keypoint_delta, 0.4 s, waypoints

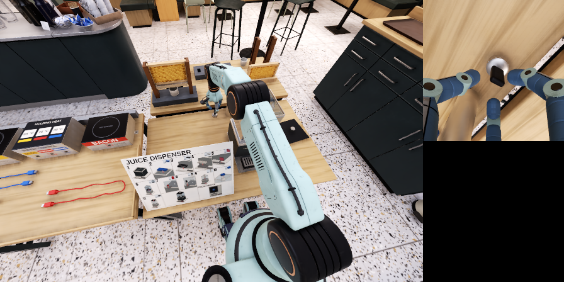R 22 662 631, 5 100 0, -24 1 97, 38, tips 0 -26 147, 23 14 147, -23 14 147. Base. Camera 739, 0 86 51, 100 0 0

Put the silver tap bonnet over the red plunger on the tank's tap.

R501522500499500505501500497i500500500m500500500
